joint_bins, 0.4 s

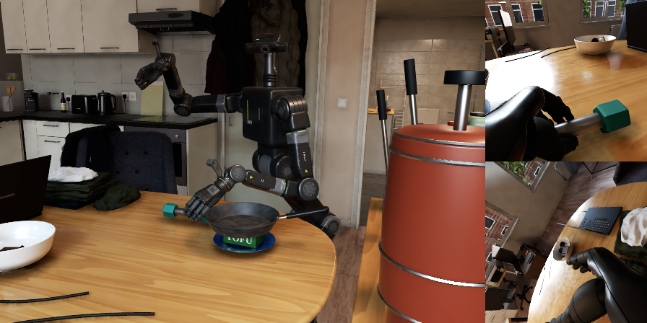R joints 83 41 -39 101 -95 69 -73, 517 -79 1312, 4 98 -20, 92 -12 -38, 96, tips 15 -12 123, 21 106 124, 4 106 125, -13 107 122, -28 104 102. L joints -5 13 -2 117 -8 -53 65, 473 266 820, 53 -30 -80, -70 -69 -20, 18, tips 14 -28 124, 23 -62 125, 5 -61 125, -13 -56 121, -27 -67 109. Torso joints 306. Camera 889 1597 1306, -42 -88 -21, -91 42 1

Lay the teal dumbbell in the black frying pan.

128 128 128 128 128 128 128 255 128 128 128 128 128 128 128 128 128 128 128 128 128 128 128 136 131 130 144 136 105 123 8 128 128 128 128 128 128 128 128 128 129 127 129 128 129 128 128
